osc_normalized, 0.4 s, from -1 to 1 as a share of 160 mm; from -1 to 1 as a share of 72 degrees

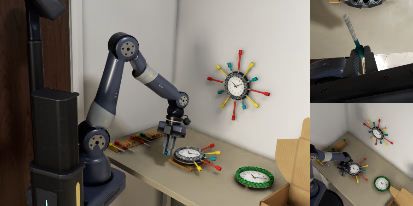R 270 -232 888, -30 5 -95, -13 -99 -1, 14. Camera -1163 -767 1607, 88 37 -31, 40 -92 4

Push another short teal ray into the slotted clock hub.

[-0.198, -0.414, -0.093, 0.002, 0.001, 0.168, 0.83]
